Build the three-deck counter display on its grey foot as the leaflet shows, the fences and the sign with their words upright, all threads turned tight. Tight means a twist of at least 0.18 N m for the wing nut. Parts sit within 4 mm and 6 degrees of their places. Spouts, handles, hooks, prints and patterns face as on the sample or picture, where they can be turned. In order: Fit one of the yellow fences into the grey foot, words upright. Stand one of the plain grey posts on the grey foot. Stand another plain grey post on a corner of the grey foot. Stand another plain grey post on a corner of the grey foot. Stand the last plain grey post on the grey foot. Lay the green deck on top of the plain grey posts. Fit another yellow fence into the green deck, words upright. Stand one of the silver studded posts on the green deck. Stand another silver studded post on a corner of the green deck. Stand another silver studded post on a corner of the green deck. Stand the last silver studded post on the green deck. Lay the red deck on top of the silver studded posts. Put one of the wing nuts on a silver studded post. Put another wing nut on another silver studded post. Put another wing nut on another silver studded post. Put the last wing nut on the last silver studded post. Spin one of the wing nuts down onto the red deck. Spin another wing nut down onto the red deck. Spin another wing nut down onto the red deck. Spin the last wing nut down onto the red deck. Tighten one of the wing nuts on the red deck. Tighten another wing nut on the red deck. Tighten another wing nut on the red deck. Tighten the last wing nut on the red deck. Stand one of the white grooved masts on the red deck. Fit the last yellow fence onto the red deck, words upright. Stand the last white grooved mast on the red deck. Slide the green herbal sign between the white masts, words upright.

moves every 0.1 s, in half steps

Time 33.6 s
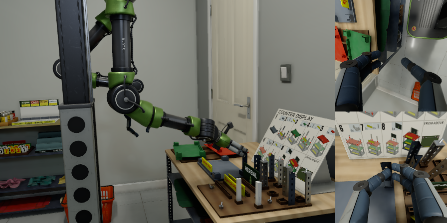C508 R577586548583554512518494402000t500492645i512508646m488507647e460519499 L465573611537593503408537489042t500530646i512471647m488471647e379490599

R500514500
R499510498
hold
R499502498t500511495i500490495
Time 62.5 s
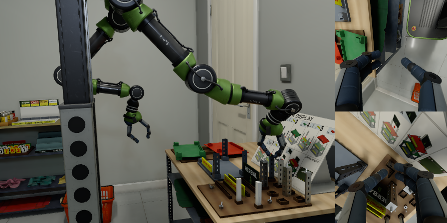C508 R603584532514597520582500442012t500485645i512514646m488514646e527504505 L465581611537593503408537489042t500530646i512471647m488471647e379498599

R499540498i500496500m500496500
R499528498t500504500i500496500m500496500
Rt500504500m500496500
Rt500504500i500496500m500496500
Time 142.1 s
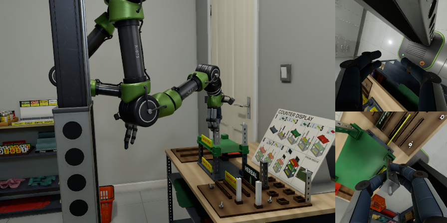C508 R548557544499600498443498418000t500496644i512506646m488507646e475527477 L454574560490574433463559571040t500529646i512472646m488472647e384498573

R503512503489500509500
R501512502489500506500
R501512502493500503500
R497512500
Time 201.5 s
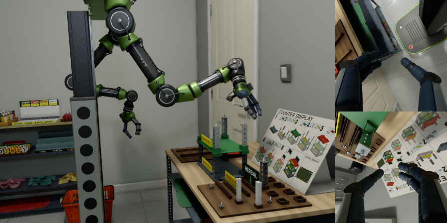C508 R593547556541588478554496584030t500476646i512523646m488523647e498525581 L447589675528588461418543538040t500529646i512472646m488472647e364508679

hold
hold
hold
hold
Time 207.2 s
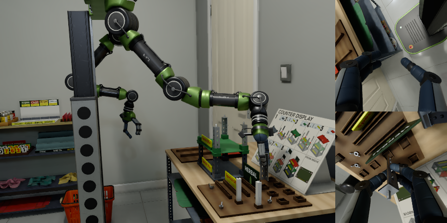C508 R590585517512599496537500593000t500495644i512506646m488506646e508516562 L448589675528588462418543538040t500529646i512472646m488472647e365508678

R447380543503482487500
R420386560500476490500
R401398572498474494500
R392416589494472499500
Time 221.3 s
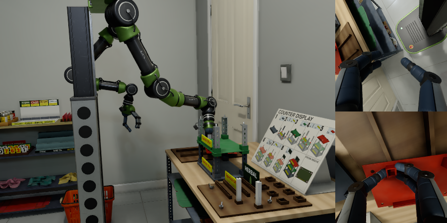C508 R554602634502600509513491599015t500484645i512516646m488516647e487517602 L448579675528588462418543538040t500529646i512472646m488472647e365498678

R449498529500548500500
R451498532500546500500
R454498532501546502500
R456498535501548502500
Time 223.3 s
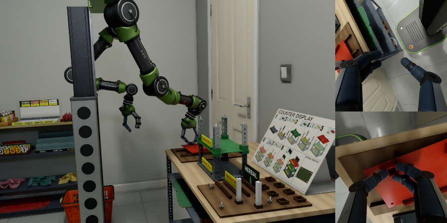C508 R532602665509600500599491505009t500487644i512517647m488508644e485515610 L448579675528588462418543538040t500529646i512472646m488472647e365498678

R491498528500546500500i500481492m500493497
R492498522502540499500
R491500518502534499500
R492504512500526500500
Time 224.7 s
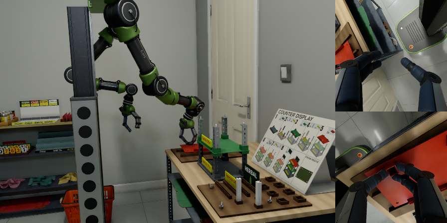C508 R530604670510599496597489476008t500487644i512516646m488508644e485515612 L448579675528588462418543538040t500529646i512472646m488472647e365498678

R498506501487502497500
R500504500490506498500
R502502499496510498500
R503500497499516498500
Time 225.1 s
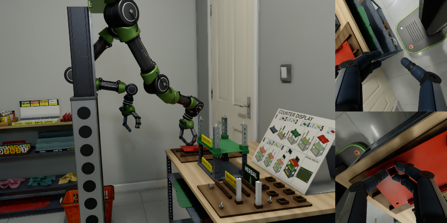C508 R530605670511599489596486475008t500487644i512516646m488508644e486513615 L448580675528588461418543538040t500529646i512472646m488472647e365498678

R507498497502522499500
R509498495503528500500
R511498494504534499500
R511498494507536499500
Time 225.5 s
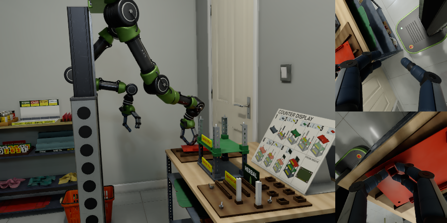C508 R532605670510599489591487461008t500487644i512516646m488508644e486514613 L448580675528588461418543538040t500529646i512472646m488472647e365498678

R511498494507536499500
R509498495508532501500i500479490m500497499
R506498495506526501500
R503498495506520501500t500516493i500480491
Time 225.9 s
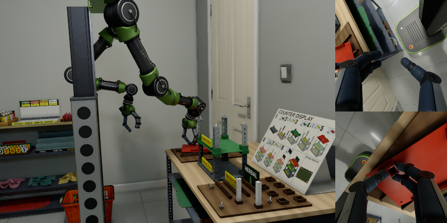C508 R534604670508599491583489445008t500487644i512517646m488508644e485516610 L448579675528588461418543538040t500529646i512472646m488472647e365498678

R502498496
R500500497503508500500
Ri500479490
hold
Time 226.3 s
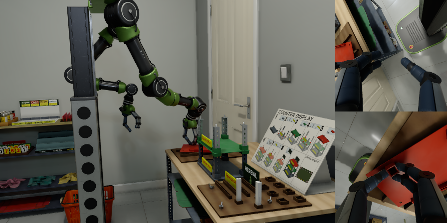C508 R534604669507599493579490440008t500488644i512517646m488508644e484516609 L448580675528588461418543538040t500529646i512472646m488472647e365498678

hold
R499500498t500508497i500488496m500499500
Rt500499500i500499500m500499500
Rt500498500i500501500m500502500
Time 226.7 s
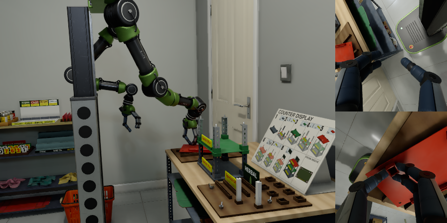C508 R534604669507599493579490440009t500487644i512518646m488508644e484516609 L448579675528588461418543538040t500529646i512472646m488472647e365498678

Rt500497500i500502500m500503500
Rt500496500i500503500m500505500
Rt500491501i500507500m500512501
Rt500487502i500509500m500513502
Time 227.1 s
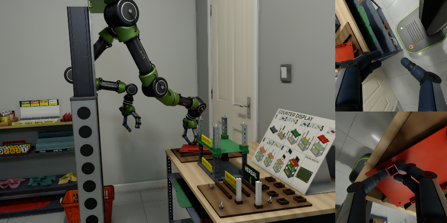C508 R534604669507599493579490440014t500485643i512521647m488512644e484516609 L448579675528588462418543538040t500529646i512472646m488472647e365498678

Rt500485502i500505500m500512502
Rt500487502
Rt500490501i500499500
Rt500493501m500502500
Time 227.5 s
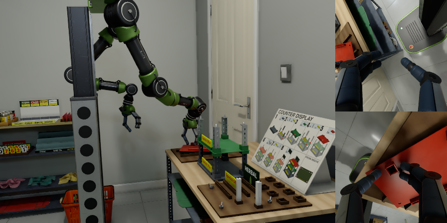C508 R534604669507599493579490440039t500470645i512527647m488524646e484516609 L448579675528588462418543538040t500529646i512472646m488472647e365498678

hold
R499490498t500498501m500501500 L509500498502504499500t500499500m500501500
R499474498t500500501 L527502499502512496500t500492498i500506499m500506499
R502454499499502498500t500501500 L557506500504526492500t500496500i500503500m500503500
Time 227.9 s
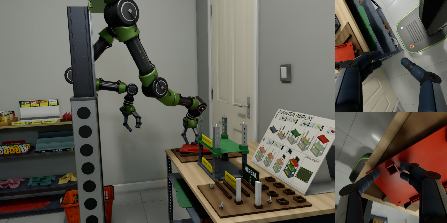C508 R534603669507599493579490440042t500467646i512526647m488525646e484517608 L449580675528588461419543540038t500528645i512472646m488473646e365499680

R506436498499506498500t500504500 L587510502507538487500t500493498i500505499m500505499
R525428496503524497500t500506499i500498500m500498500 L615512502512550483500t500486495i500511497m500511497
R554428490507552499500t500506499 L634512500518556481500t500498500i500502500m500502500
R581442483513578500500t500503499 L646512496521560481500t500505502i500498501m500498501
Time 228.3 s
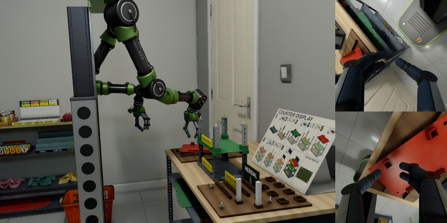C508 R538592669507599493571490430036t500472645i512525647m488524646e482518605 L466582676525588459436547561018t500516642i512481645m488482645e378510689

R599460479516594500500t500508498i500493499m500494499 L650512492526560481500i500495502
R606478476517602502500t500502500i500498500m500499500 L652510491529558482500
R608490477519604505500t500506499i500495499m500495499 L651510489533556484500
R600508478519596505500t500498501i500503500m500503500 L649508488534556485500
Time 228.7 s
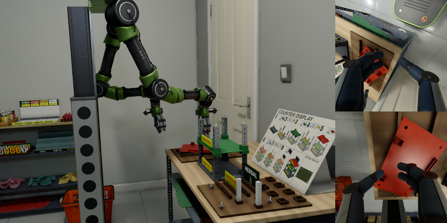C508 R555587666503600499522499402028t500477645i512521646m488521646e486518602 L492584675521591465467540585031t500525645i512476646m488477646e401522693

R586532479519582505500m500503501 L650508485538554487500m500499500
R564550484515560503500 L648510483540554489500
R537556488510536502500 L649514480542552492500
R513546494 L637524479540548496500
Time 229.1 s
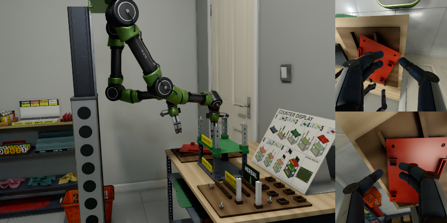C508 R567594663501600508482508402032t500475645i512524646m488524647e491516601 L517586672518596480499521598032t500525645i512476646m488476646e424527690

L622536479538542500500
R497510500 L589546482532530502500
L551550490
L519542495510506500500
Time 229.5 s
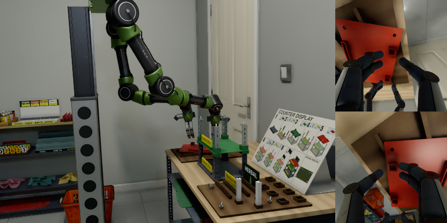C508 R568597663501600508480508402032t500475645i512524646m488524647e492515601 L535593670514599496519501598032t500525645i512476646m488476646e443526684

hold
L497510500
hold
hold
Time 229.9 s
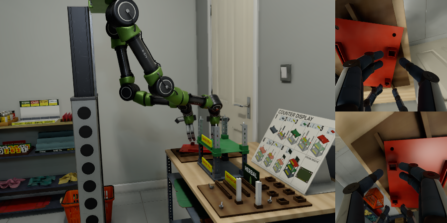C508 R568597663501600508480508402032t500475645i512524646m488524647e492515601 L535597670515599497519500598032t500525645i512476646m488476646e444526683

hold
R497508497499502498500 L497508503499504498500
R496516495499504498500 L497518503499506498500
R496524495 L495524504499506498500
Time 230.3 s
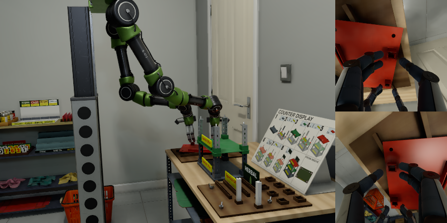C508 R568599662502600508479508403032t500475645i512524646m488524647e492515601 L535599670515599496521500598032t500525645i512476646m488476646e443526684

R497524497 L497526503
R499524498 L498524501
R499522498 L500524500
L499516498
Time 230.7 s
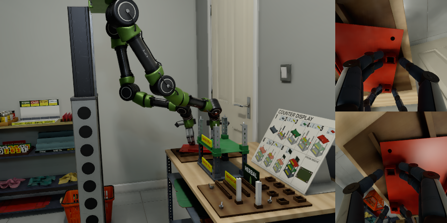C508 R568603662502600508478508403032t500475645i512524646m488524647e493514602 L535603670516599496522501598032t500525645i512476646m488476646e444526684

hold
hold
hold
Rt500505500i500496500m500494500 Lt500495500i500504500m500505500
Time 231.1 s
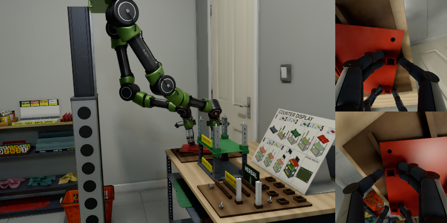C508 R568604662502600508478508403032t500475645i512524646m488524647e494514602 L535604670516599496522501598032t500525645i512477646m488476646e444526683

hold
Ri500496500 Lt500495500i500505500
Rt500505500i500496500m500494499 Lt500495500i500505500m500505500
Rt500505500i500496500m500494499 Lt500495500i500504500m500505500
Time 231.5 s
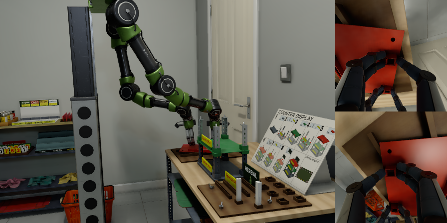C508 R568604662502600508478508403020t500481645i512519646m488517647e494514602 L535604670516599496522501598020t500519645i512482646m488482647e444526683

Ri500496500m500495500 Lt500495500i500504500
Rt500499500i500496500m500501500 Lt500500499i500505500m500499500
Ri500496501 Lt500494498i500504499m500505499
Rt500506498i500497499m500495498 Lt500484493i500512496m500513495
Rt500518493i500490496m500486495 Lt500474487i500519492m500521491
Rt500523490i500486494m500483494 Lt500473485i500521490m500522490
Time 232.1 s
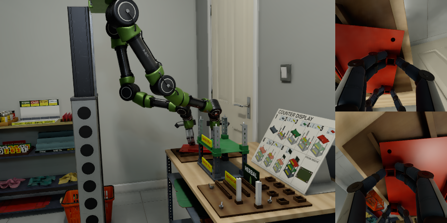C508 R568604662502600508478508403016t500483645i512515646m488516646e494514602 L535604670515599496522501598015t500516645i512484646m488484646e444526683

Rt500521491 Li500521491
Rt500521490i500485493m500483493 Lt500474486
Rt500523489i500483493m500480492 Lt500474487
Rt500525487i500481492m500478491
Rt500526486i500480491m500477490
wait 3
R497498500
L502498499
R496498501
hold
hold
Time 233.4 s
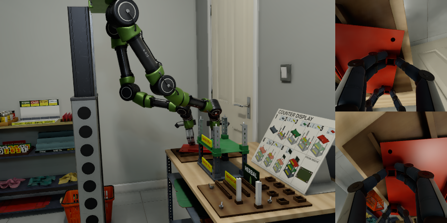C508 R568604662502600507479508403014t500484644i512515646m488515646e494514603 L535604670515599496522501597014t500515644i512484646m488484646e444526683

R496480498503504500500 L502480499500502500500
R496460495503506500500 L503460500500504500500
R498434491501510502500 L507432502500510500500
R501414489501516502500 L509412505500514500500
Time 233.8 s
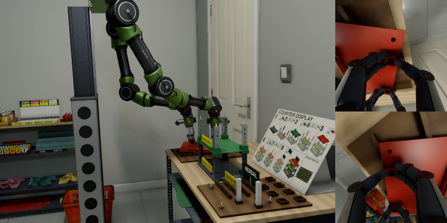C508 R568599662502600508476508403014t500485644i512516646m488516647e491516601 L536599670515599496525501597014t500515644i512483647m488483647e443526684

R503396485500520503500t500524488i500479490m500476489 L513394507500520500500t500476488i500522490m500524489
R503388482500524503500 L518384509500524503500
R505384481498526504500 L520380509500526503500
R504384479498530504500t500523489i500478489m500475488 L522380508498528504500
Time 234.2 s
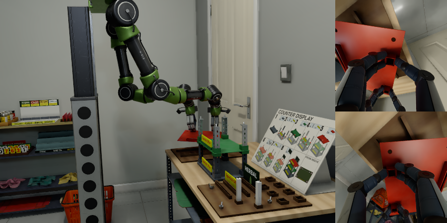C508 R569581659502600508465508407014t500486643i512516646m488517647e486519597 L538581672513599494537501593014t500514644i512483647m488482647e442527685

R504382476498532504500 L522380505497530503500
R503384469498532504500 L525380503497530503500t500478489i500523489m500525488
R505386458498534504500 L528382490497532503500
R506388444498534504500 L530386476497534503500
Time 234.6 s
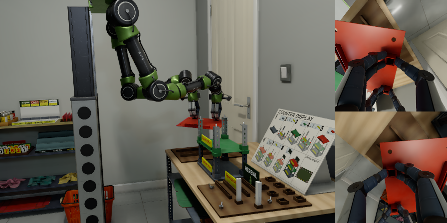C508 R570563654501600507448506415014t500486643i512516646m488517647e484520596 L542562672510599491552503585014t500514644i512483647m488482647e446526684

R507398425498536504500 L535394457497534503500
R507408407498536504500t500522490m500474488 L538406439498536504500
R509424390497536505500 L541422421497536505500
R509438377497536505500 L541436405497536505500
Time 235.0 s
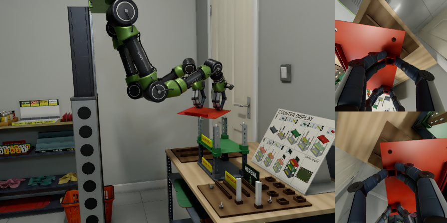C508 R572547640501600506432505427014t500485644i512516646m488516647e484520592 L548546664506599489569504573014t500514643i512483647m488482647e457524680

R510454369497536505500 L543452394495534504500
R509466364495536504500 L543466388495534504500
R509476362495536504500 L544478385494534502500
R506484361495536504500 L542486384494534502500
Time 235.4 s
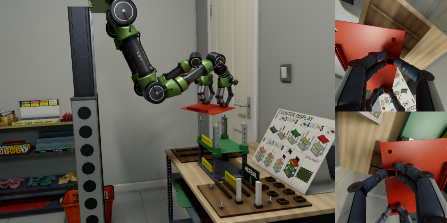C508 R574541617499600504419502442014t500485644i512516646m488516647e483521587 L556540645501599486582507557014t500514643i512483647m488482647e468519673

R506492361495534504500 L541494382494532502500
R505496363495534504500 L540498381495532504500t500478490
R503498364495532504500 L539500379495530504500
R504498365495532504500 L537500377494530502500
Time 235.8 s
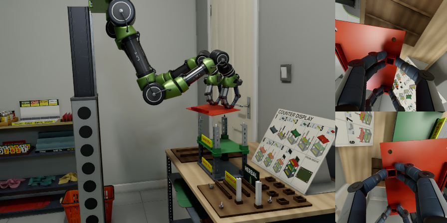C508 R576540594498600503409499459014t500485644i512516646m488516647e483522581 L563539625496599485591510540014t500514644i512483647m488482647e477512664

R503498367495530504500 L536500379494528502500
R504498371495528504500 L534498380494526502500
R503500377497524503500 L531500385496522501500
R503502389496520501500 L526504395496520501500
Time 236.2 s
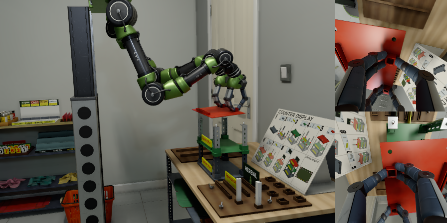C508 R577541571496600501404497474014t500485644i512516646m488516647e484521575 L569540604492598484596512525014t500514644i512483647m488482647e485503654

R500512418496514501500t500522491i500478489m500474487 L517514422496514501500
R498520450496510501500 L509522454t500479491i500524488m500526487
R498518478498506501500 L502518480497504500500
L499508496
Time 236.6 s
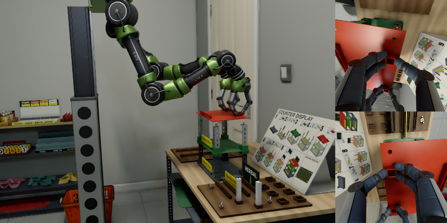C508 R577544560496600500402496480014t500485644i512515646m488516647e484521573 L572543593490598483597513519014t500515644i512484646m488483647e489497649

hold
R497498503
hold
hold
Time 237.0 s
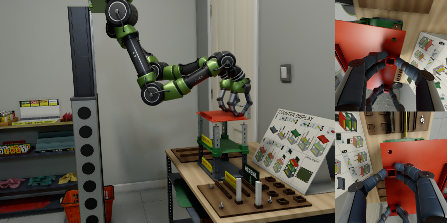C508 R577545560496600500402496481014t500485644i512515646m488516647e484521573 L572544593491598483598513518014t500515644i512484646m488483647e489497649

R497498503 L497500503
R498502504498500501500 L495504504498498501500
R501504507497498503500 L497508505497496503500
R502506506495496504500 L497510505495496504500
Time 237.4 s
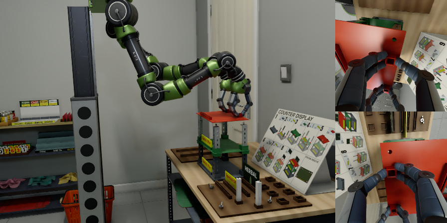C508 R577545560495600500402495480014t500485644i512515646m488516647e484521573 L572545593490598482597513519014t500515644i512484646m488483647e489497649

R502506506 L498512504495496504500
R501508504 L497510503
R500508503498500501500 L497508503
R498508501 L497508503
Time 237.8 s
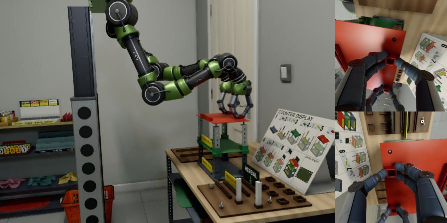C508 R578547560494600498403493479014t500485644i512515646m488516647e484521573 L572547594489597480597515520014t500515644i512484646m488483647e489498649

R497510503 L497510503
R497510503 L497512503
R497512503 L497512503
R497512503t500522490m500474486 L497510503
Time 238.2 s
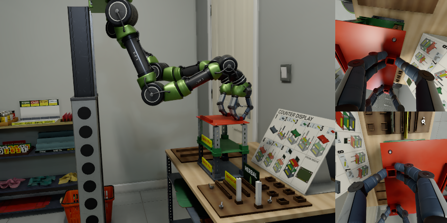C508 R578549560494600498403493478014t500485644i512515646m488516647e484521573 L572550594489597480597515520014t500515644i512484646m488483647e489498650

R497510503 L496510501
R497506503
hold
hold
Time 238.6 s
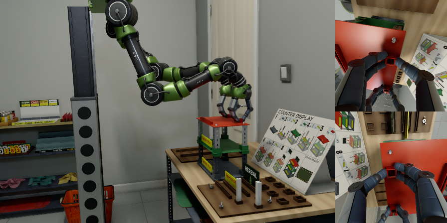C508 R578551560494600498403493478014t500485644i512515646m488515646e483522573 L572551594490597480597514520014t500515644i512484646m488483647e489498650

Rt500515494i500486494m500482492 Lt500486495i500515494m500517493
Rt500503499i500497499m500496499 L498500501t500497499i500504499m500504499
Rt500499500i500501500m500501500 Lt500501500i500499500m500499500
R498500501t500498500i500502500m500502500 Lt500502500i500498500m500498500
Rt500497500i500503500m500503500 Lt500504500i500497499m500497499
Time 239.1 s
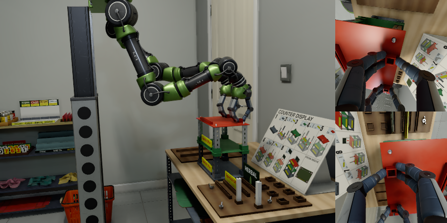C508 R578551561494600498403493479019t500482645i512518646m488518647e483521573 L572551594489597480597515520019t500517644i512481647m488480647e489498650

Rt500495500i500505500m500506500 Lt500506500i500495499m500495499
Rt500493500i500506500m500506499 Lt500508501i500495500
Ri500504500 Lt500507501
Rt500497501m500502500 Lt500504501
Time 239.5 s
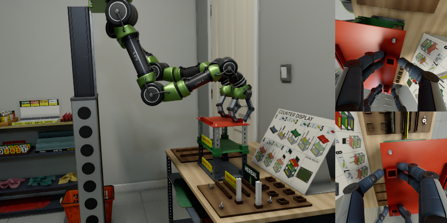C508 R578551560493600498403493479031t500476645i512523646m488524646e483521573 L572551594489597480597515520031t500524645i512477646m488476646e489497649

hold
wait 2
R496492501 L497492503
R496474501 L497474503
R496458495499500498500 L491456505498498501500
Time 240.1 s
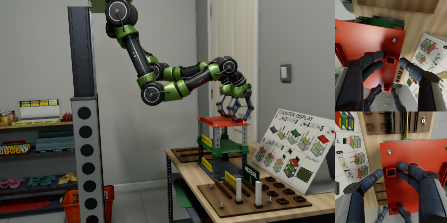C508 R578549560494600498403493479032t500475646i512523646m488524647e484521573 L572549594489597480597515520032t500525645i512476647m488476646e489498650

R493446482497502500500 L477444513497494505500
R486454457496504501500t500506500i500496501m500494500 L454450529492488512500
R474482420494506502500 L419474550485480520500
R465516390493510503500i500495500 L390502568480474526500
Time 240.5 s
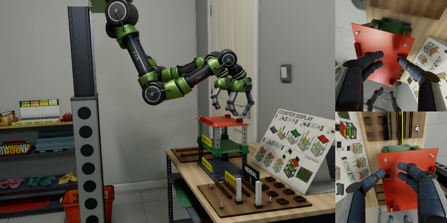C508 R576544552493600495402492481023t500480646i512521647m488520647e485521571 L564542599484595473594523527032t500525645i512476647m488476646e486502653

R457542370494514505500t500504499m500497499 L371524579478470530500
R450554365495520504500t500501500m500499500 L363536582478468533500
R446564366498524504500 L360542582480468532500
R444568370500526503500t500499500 L360544582480468532500
